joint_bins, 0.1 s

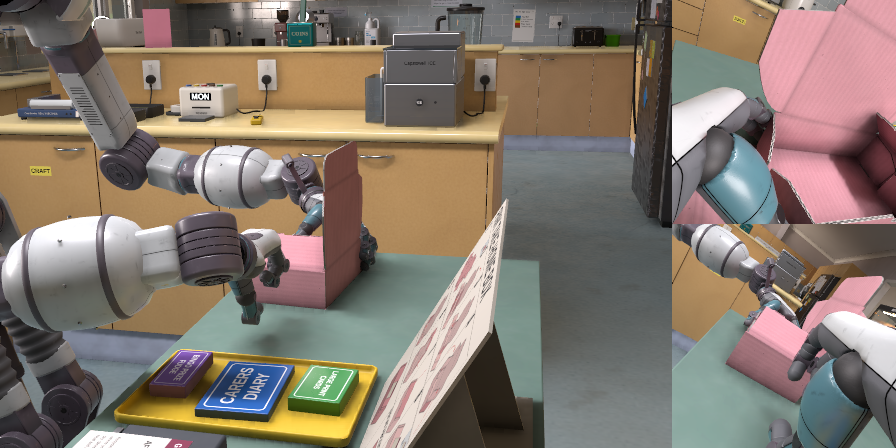R joints 17 29 -5 100 90 -74 -72, 550 -175 835, 11 46 -88, 19 86 48, 30, tips 24 23 135, 24 93 137, 8 54 93. L joints 17 30 -15 95 85 -49 3, 597 129 808, -15 -83 -55, -98 19 -1, 119, tips 20 17 149, 30 -138 146, 7 -137 152. Torso joints 540. Base. Camera 820 -1329 1269, -13 96 -26, 99 13 -2

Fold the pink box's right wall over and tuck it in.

130 125 124 129 124 130 131 65 128 128 128 128 128 128 128 128 128 128 128 128 128 128 128 128 255 128 128 128 128 128 128 128 128 128 128 128 128 128
